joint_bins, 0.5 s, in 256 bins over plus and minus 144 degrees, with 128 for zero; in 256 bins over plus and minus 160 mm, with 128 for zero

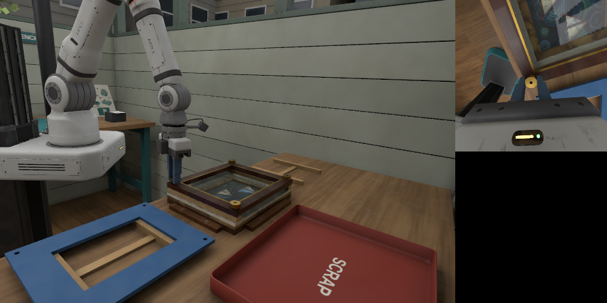R joints 28 26 132 0 22 -58, 398 -178 79, 0 0 -100, 51 -86 0, 23. Torso joints 521. Base. Camera 466 -892 351, 11 96 -26, 99 -10 5

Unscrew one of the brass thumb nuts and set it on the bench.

128 128 128 129 128 70 34 128 128 128 128
